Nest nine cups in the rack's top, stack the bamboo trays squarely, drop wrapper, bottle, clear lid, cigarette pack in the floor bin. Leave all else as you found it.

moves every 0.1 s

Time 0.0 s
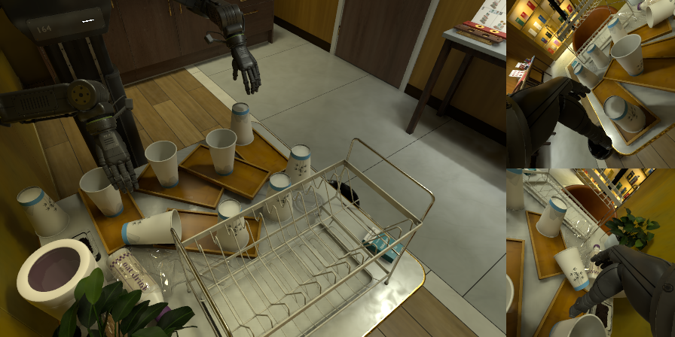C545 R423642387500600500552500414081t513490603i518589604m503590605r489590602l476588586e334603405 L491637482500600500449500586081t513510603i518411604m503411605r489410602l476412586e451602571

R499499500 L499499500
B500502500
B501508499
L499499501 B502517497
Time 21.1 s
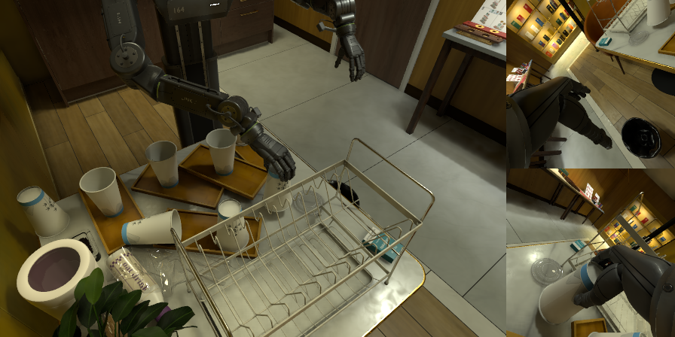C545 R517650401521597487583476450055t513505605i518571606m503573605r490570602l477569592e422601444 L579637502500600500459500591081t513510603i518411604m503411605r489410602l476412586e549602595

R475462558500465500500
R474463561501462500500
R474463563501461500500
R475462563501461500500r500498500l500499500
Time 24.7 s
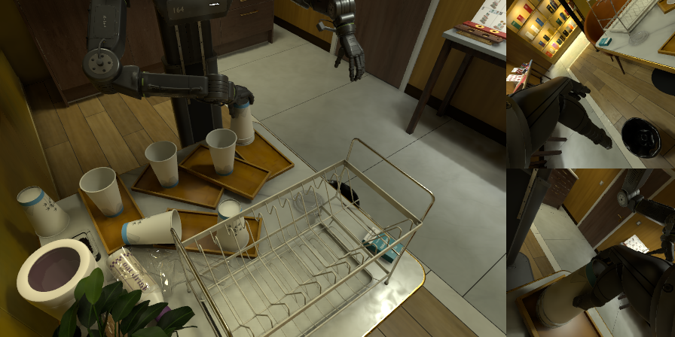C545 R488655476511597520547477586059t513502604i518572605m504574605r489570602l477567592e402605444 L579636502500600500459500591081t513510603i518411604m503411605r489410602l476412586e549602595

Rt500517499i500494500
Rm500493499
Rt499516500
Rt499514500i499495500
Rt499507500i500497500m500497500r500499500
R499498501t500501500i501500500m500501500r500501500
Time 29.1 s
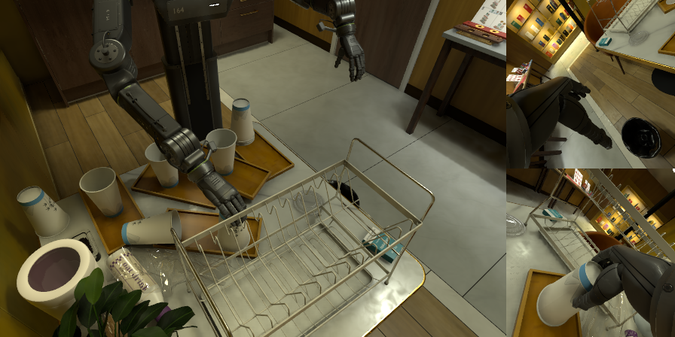C545 R487659370519597484575476439062t513501605i517575605m504576605r490577602l477581589e412597440 L579636502500600500459500591081t513510603i518411604m503411605r489410602l476412586e549602595

R498500501500500500500t500501500i501500500m499500500r500495500l500497501
Rt500505500i500498500m500499499r500495500l500493502
Rt500510500i500496500m500498499l500493502
Rt500512500i500494500m500496500
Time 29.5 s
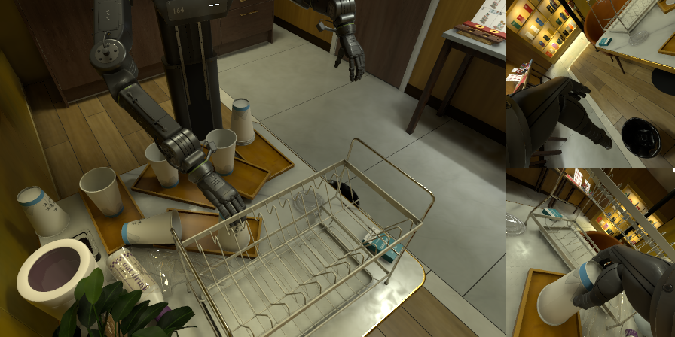C545 R487659370519597484575476439059t513503604i518574605m504575605r490571602l477574592e412597440 L579636502500600500459500591081t513510603i518411604m503411605r489410602l476412586e549602595

hold
Rt500512500i500492500m500494500r500497500l500497500
R499492501
R499479501500498500500t500512500i499492500r500497500
R499461501500494500500t500513500l500499500
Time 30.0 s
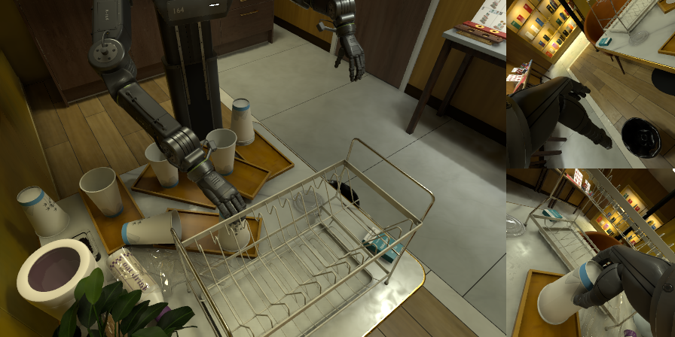C545 R487657370518597485576476439056t513504605i518572605m503573605r490569602l477569592e411596439 L579636502500600500459500591081t513510603i518411604m503411605r489410602l476412586e549602595

R499444501500487500500e484475488
R498432502500480500500
R498425504500475499500
R499425513500470499500
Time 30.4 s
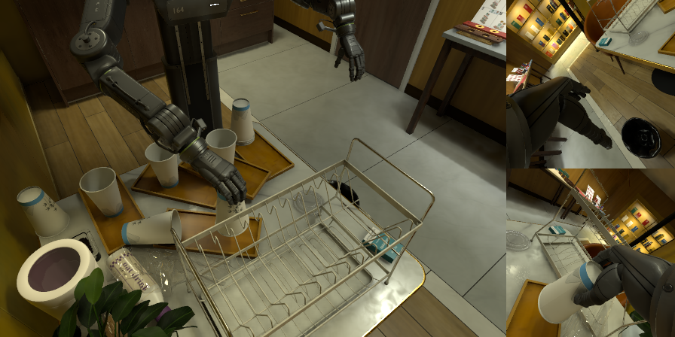C545 R487637370520597488586476455054t513506605i517572605m503573605r490568602l477569592e405587436 L579636502500600500459500591081t513510603i518411604m503411605r489410602l476412586e549602595

R500430527500466499500
R500444544501465499500
R499463560501466500500e481492498
R499480571501468500500e477499501
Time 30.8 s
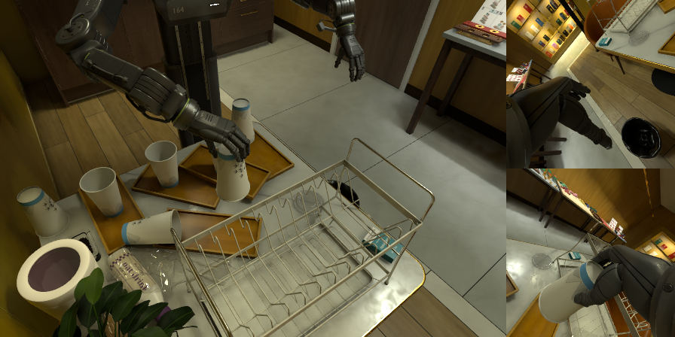C545 R488617383524597497597476491053t513506605i517572605m503572605r490568602l477569592e400582434 L579636502500600500459500591081t513510603i518411604m503411605r489410602l476412586e549602595

R499491576501470500500e477504503
R500497578501471500500t499508499l500499500e481507504
R500500578501472500500t499505500i500496500e486508504
R500500578501472500500t499503500i500497500m500498500e491508504
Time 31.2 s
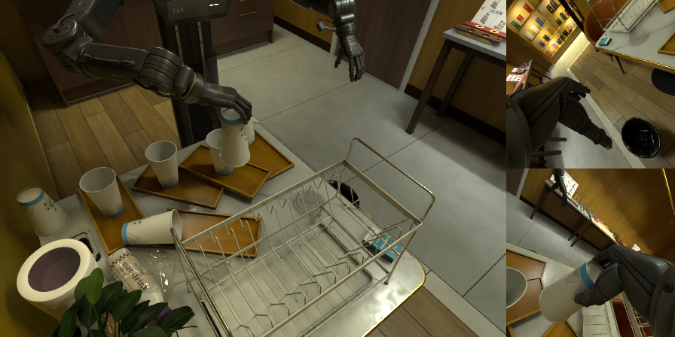C545 R488615409523597504594477524053t512507605i517571605m503572605r490568602l477568592e392583435 L579636502500600500459500591081t513510603i518411604m503411605r489410602l476412586e549602595

R500500579501472500500t500502500i500498500e496508503
R500500579501472500500e501507502
R500500579501472500500t500502500i500499500m500499500
R500500579502472500500t500502500
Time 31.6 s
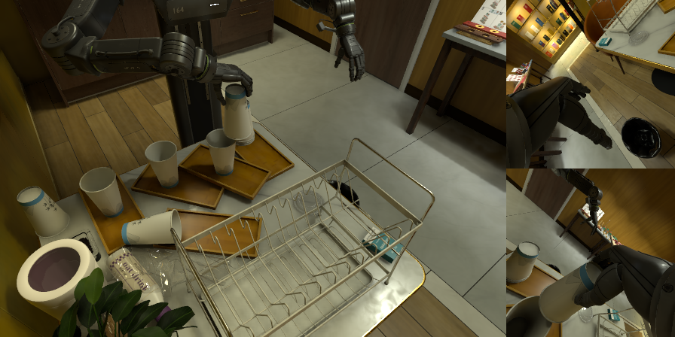C545 R488615435520597511582477553053t512505605i517571605m503571605r490568602l477568592e391585436 L579636502500600500459500591081t513510603i518411604m503411605r489410602l476412586e549602595

R500500579502472500500
R501500577501473500500t500501500
R501500576501473500500e524506500
R500502567501477500500t501501500i501500500
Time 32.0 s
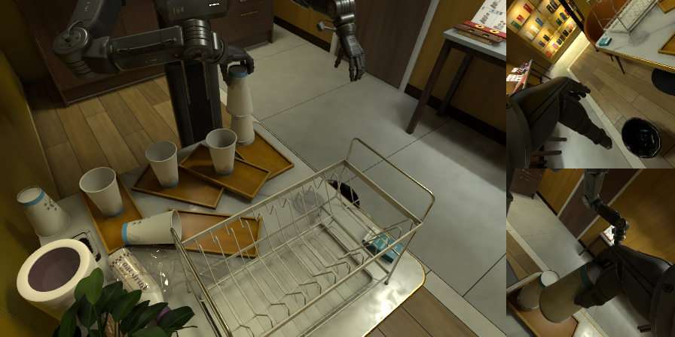C545 R488615461515597518561477576054t512505605i517571605m503571605r490568602l477568592e397589436 L579636502500600500459500591081t513510603i518411604m503411605r489410602l476412586e549602595

R500505552501482500500t501502500
R499506533501488500500
R499505517t500503500i500499500
Rt500502500
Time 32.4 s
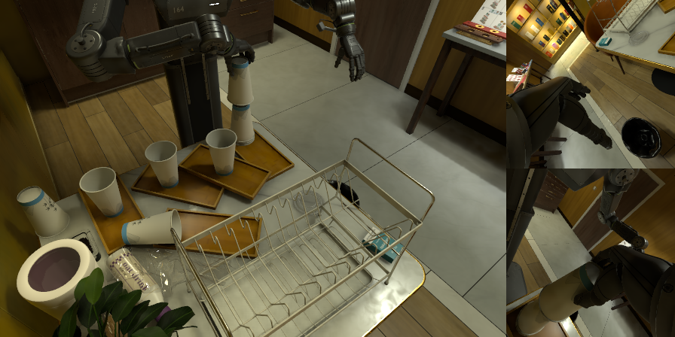C545 R489617475512597521548476585054t513505605i518571605m503572605r490568602l477568592e402590437 L579636502500600500459500591081t513510603i518411604m503411605r489410602l476412586e549602595

R499501503
hold
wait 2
Rt500501500
R498501501
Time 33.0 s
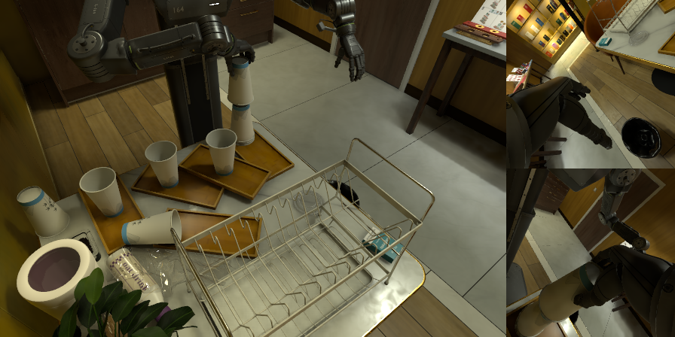C545 R489617476512597521547476585054t513505605i518571605m503572605r490568602l477568592e402591437 L579636502500600500459500591081t513510603i518411604m503411605r489410602l476412586e549602595

R498510500498500501500
R498522500497500501500
R499537500497500501500
R499547500
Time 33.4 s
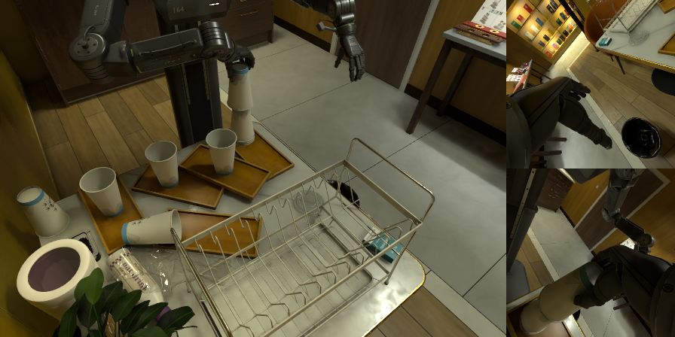C545 R489623476511598519547478585055t513504604i518571605m503572605r490567602l477568592e402593438 L579636502500600500459500591081t513510603i518411604m503411605r489410602l476412586e549602595

R499554500
R498555500499500500500e499521510
R498551501
R498545501
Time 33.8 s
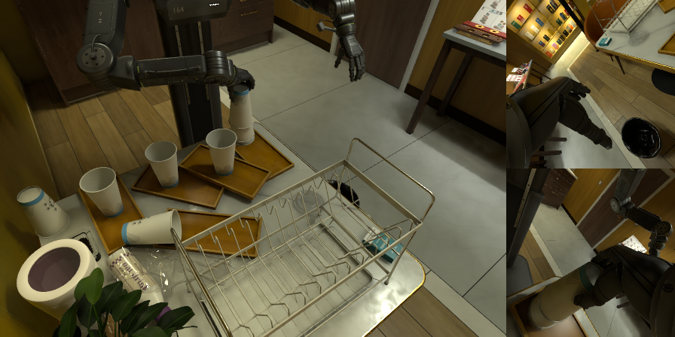C545 R489642476510598518547479586055t513504604i518571605m503571605r490567602l477568592e402601442 L579636502500600500459500591081t513510603i518411604m503411605r489410602l476412586e549602595

R499536500
R498528500m500499500
R499517500t500506500i500498500
Rt500512500i500495500m500497500
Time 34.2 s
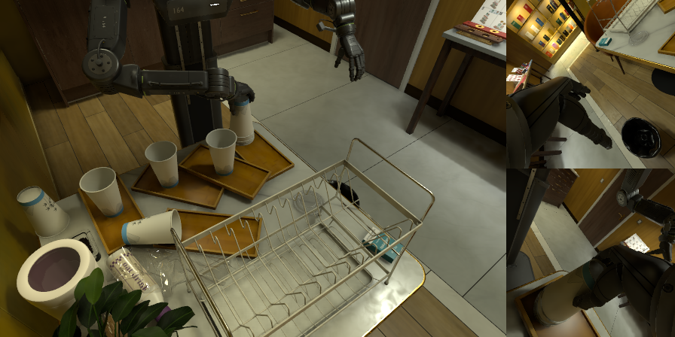C545 R489652476510598518547479586059t513502604i518572605m503573605r489569602l477568592e402605444 L579636502500600500459500591081t513510603i518411604m503411605r489410602l476412586e549602595

R499503500t500517500i500493500m500495500
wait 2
Ri499492500m501494499
Rt500508500i499496500m500497500r500499500
R499498500t500500499i501500500m499500500r500499500
